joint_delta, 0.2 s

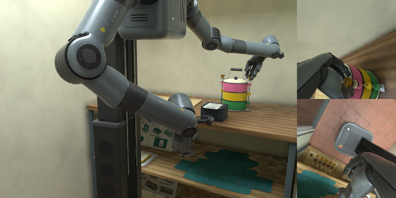R joints -14 45 -51 106 -128 43 -45, 190 -6 886, 14 92 -36, -29 -31 -91, 35, tips 17 21 124, 26 72 125, 6 73 124, -15 73 121. L joints 19 50 1 51 11 -98 83, 384 722 1047, -28 -12 -95, 40 -92 0, 26, tips 17 -26 123, 25 -68 125, 6 -68 124, -13 -40 64. Torso joints 882. Base. Camera 356 -884 1244, -35 91 -21, 93 36 -1

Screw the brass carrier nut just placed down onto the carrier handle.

R500500500500500500500499t500500500i500500500m500500500r500500500 L500500500500500500500501t500500500i500500500m500500500r500500502 B500500500
